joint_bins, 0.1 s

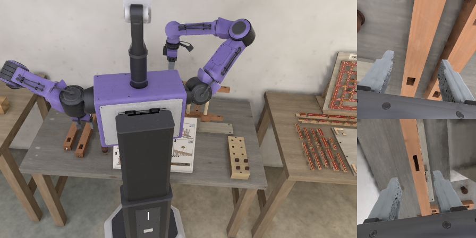R joints 161 44 33 125 -27 -84 -1, 393 -205 425, 1 0 -100, -97 26 -1, 50. L joints 108 55 22 123 34 41 -116, 378 272 90, 23 -6 -97, 25 97 0, 68. Torso joints 831. Base. Camera -830 92 1276, 69 -20 -69, -22 -97 7

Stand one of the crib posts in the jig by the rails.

128 128 128 128 128 128 128 136 118 126 133 122 121 125 134 186 128 128 128 128
